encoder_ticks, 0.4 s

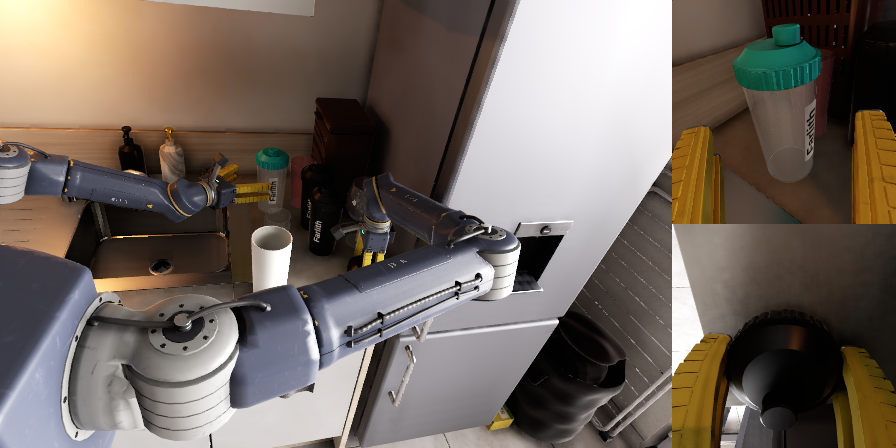R joints 90 66 -106 88 -116 89 -96, 567 -537 24, -1 0 -100, 100 3 -1, 85. L joints 83 1 -112 69 -13 -35 -50, 799 -222 126, 75 -65 -15, -65 -76 0, 106. Camera -223 -329 754, 80 -11 -59, -5 -99 13
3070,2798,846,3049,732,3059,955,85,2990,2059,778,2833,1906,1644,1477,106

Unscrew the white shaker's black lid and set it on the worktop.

3047,2796,850,3046,730,3031,975,76,2990,2059,778,2833,1906,1644,1476,106
